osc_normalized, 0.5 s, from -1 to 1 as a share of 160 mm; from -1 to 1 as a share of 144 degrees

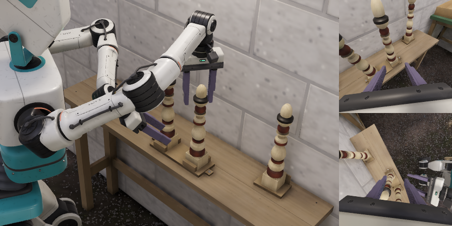R 539 -180 361, 1 1 -100, -98 22 -1, 64. L 457 -104 193, 72 -10 -69, -13 -99 0, 68. Base. Camera -67 -1340 1256, 33 74 -59, 92 -39 2

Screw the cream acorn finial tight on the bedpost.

[-0.035, -0.038, -0.009, -0.002, -0.003, 0.002, 0.00, 0.000, 0.000, 0.000, 0.000, 0.000, 0.000, -0.07, 0.000, 0.000, 0.000]
